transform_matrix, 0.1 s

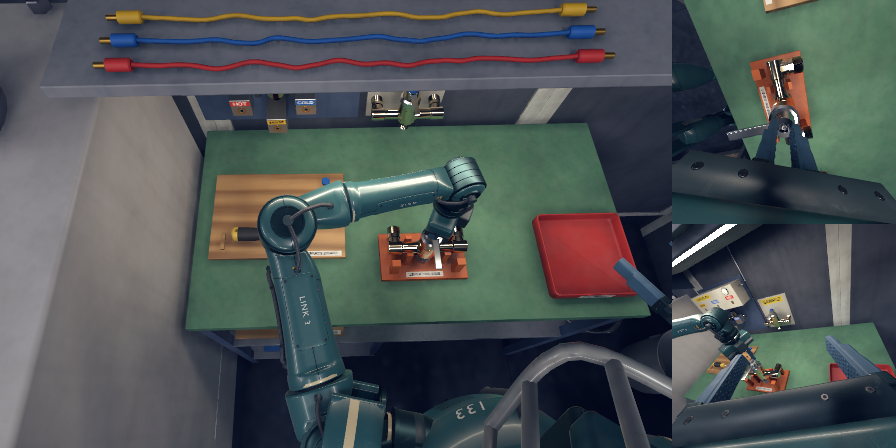R 393 -202 386, 79 54 -29, 53 -84 -12, 110. L 471 94 180, 0 -1 -100, 97 -22 0, 18. Base. Camera 88 240 994, 40 7 -91, 19 -98 1
right matrix: 0.310 0.533 0.787 0.393 0.061 -0.838 0.543 -0.202 0.949 -0.120 -0.292 0.386; gripper: 0.110
left matrix: 0.224 0.975 0.003 0.471 0.975 -0.224 -0.008 0.094 -0.007 0.004 -1.000 0.180; gripper: 0.018
base: 0.000 0.000 0.000

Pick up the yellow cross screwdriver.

right matrix: 0.310 0.533 0.787 0.393 0.061 -0.838 0.543 -0.202 0.949 -0.120 -0.293 0.386
left matrix: 0.211 0.977 0.003 0.471 0.977 -0.211 -0.009 0.106 -0.008 0.005 -1.000 0.197; gripper: 0.040
